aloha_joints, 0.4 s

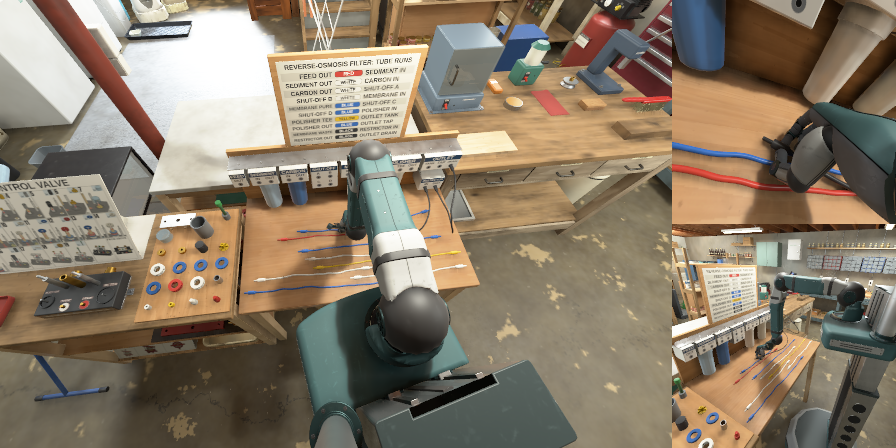R joints 9 80 101 -43 30, 564 -52 0, 18 27 -94, 84 -54 0, 1, tips 18 34 106, 19 56 108, 7 44 67. Torso joints 843. Base. Head -18 58. Camera 5 152 980, 50 -16 -85, -31 -95 0
[0.162, 1.402, 1.766, -0.742, 0.522, 0.01, 0.018, 0.034, 0.106, 0.019, 0.056, 0.108, 0.007, 0.044, 0.067, 0.843, 0.000, 0.000, 0.000, -0.314, 1.017]

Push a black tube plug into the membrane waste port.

[0.184, 1.187, 1.926, -0.618, 0.677, 0.00, 0.020, 0.053, 0.095, 0.023, 0.038, 0.097, 0.007, 0.044, 0.064, 0.843, 0.000, 0.000, 0.000, -0.315, 1.017]
